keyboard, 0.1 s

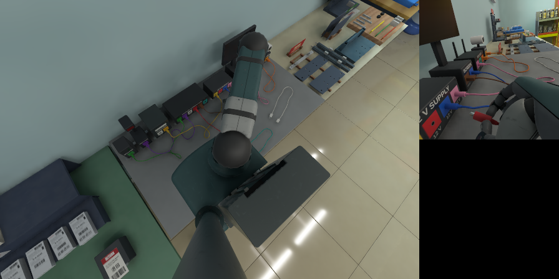R 136 860 609, -40 65 65, 85 0 52, 1, tips 18 34 106, 19 57 107, 7 45 63. Base. Head -38 69. Camera 903, 0 93 36, 100 0 0

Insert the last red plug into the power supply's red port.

> w1 x1
